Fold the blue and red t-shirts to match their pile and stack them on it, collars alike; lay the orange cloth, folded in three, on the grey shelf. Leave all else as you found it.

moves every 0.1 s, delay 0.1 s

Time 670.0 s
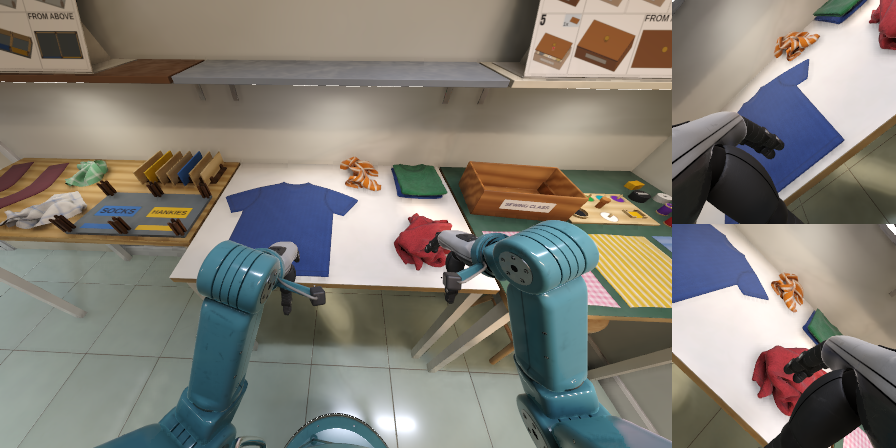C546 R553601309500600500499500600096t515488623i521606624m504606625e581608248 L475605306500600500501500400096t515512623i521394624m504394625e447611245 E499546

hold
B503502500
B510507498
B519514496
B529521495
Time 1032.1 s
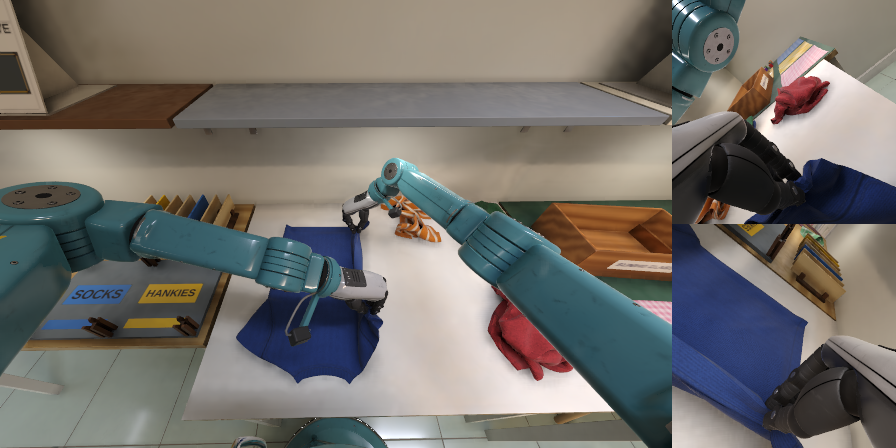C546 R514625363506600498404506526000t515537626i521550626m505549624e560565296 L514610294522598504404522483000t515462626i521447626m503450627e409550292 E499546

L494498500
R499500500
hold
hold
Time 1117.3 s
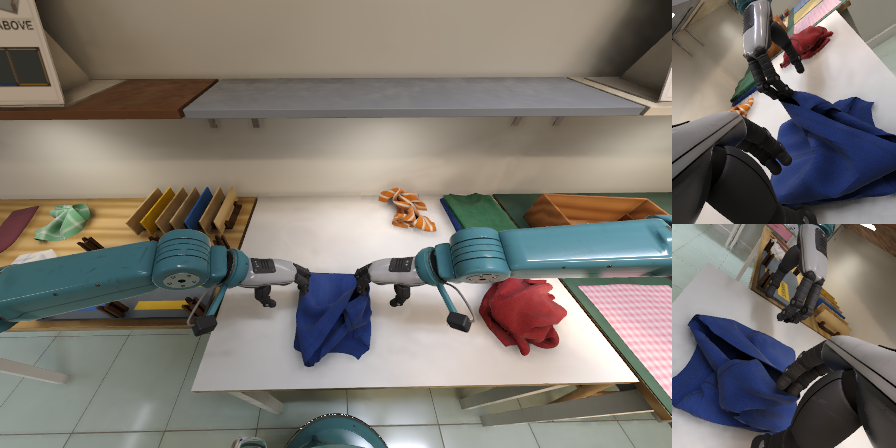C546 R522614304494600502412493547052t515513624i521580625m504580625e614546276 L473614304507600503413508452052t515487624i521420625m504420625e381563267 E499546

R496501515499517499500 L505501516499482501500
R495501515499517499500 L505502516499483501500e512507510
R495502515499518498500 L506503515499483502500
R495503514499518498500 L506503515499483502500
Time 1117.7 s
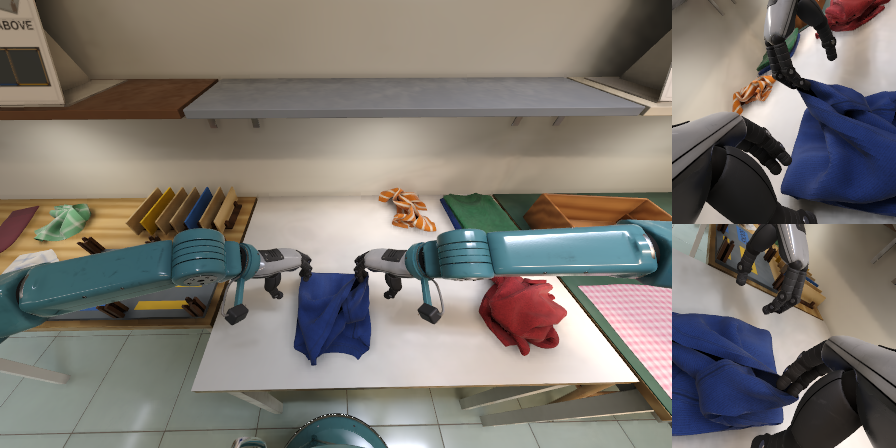C546 R520614311496600502427496568052t515513624i521580625m504580625e609550280 L475614311504600502428505431052t515487624i521420625m504420625e387567271 E499546

R494504514499517499500 L507504515499483502500
R493505514499517499500e481506513 L508504515499483502500
R493505513499517498500e480506513 L508505515499483501500
R494504510499513498500e484506510 L506504512499487501500
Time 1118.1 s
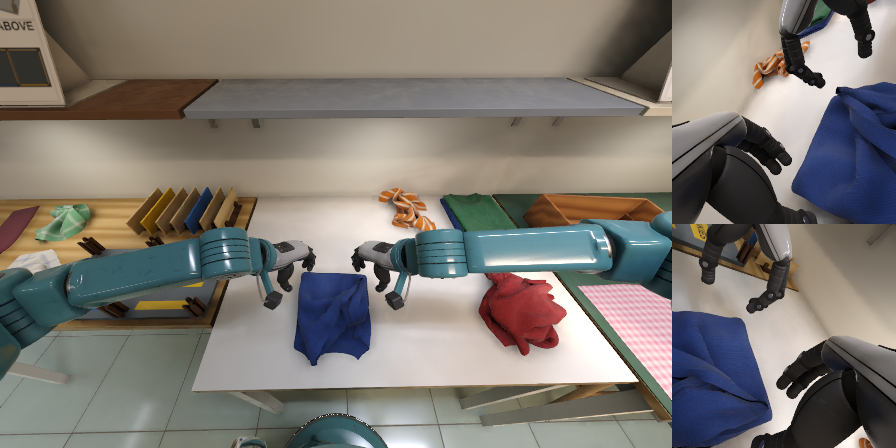C546 R518616317498600501447499585052t515513624i521580625m504580625e602554285 L478616317501600501448501415052t515487624i521420625m504420625e395571276 E499546

R496504506500509499500e489505507 L504503507499491501500
R498502504500505500500e495503503 L502502504500495501500
hold
hold
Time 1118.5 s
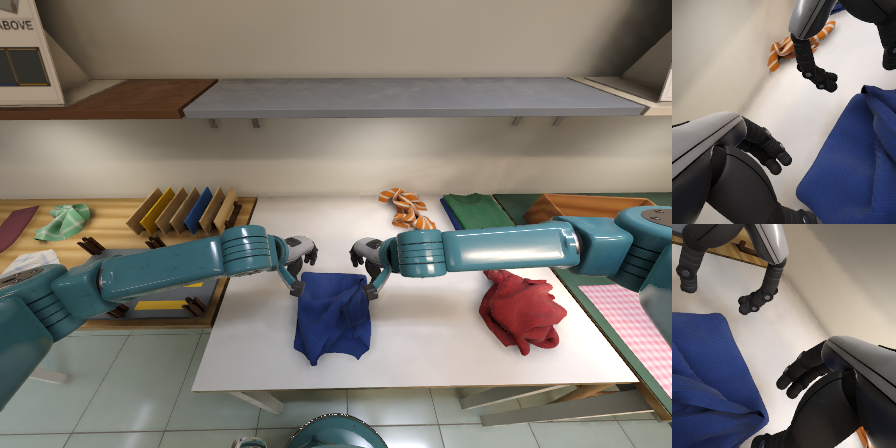C546 R516617319500600500458500591052t515513624i521580625m504580625e599555287 L479617320500600500458500409052t515487624i521420625m504420625e398573278 E499546

hold
R500501499500496499500t500504500i500497500m500497500
R500501497500491499500t500506500i500495500m500495500
R500501496500487500500
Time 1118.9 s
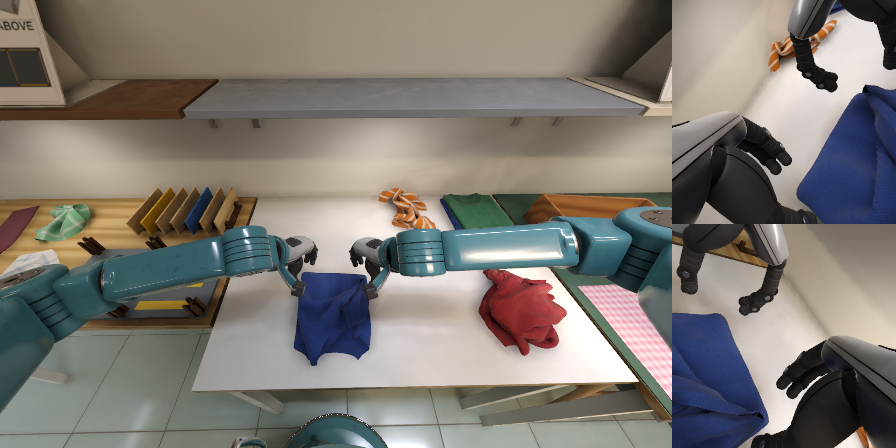C546 R516618319500600500454500589049t515515625i521579625m504579625e600555287 L479617320500600500458500409052t515487624i521420625m504420625e398573278 E499546

R500502496500484501500t500505500i500495500m500495500
R500504496500483501500i500498500m500499500
R500505496500482500500t501512498i500493499m500496499
R500507497500482500500t500502500i500499500m500499500
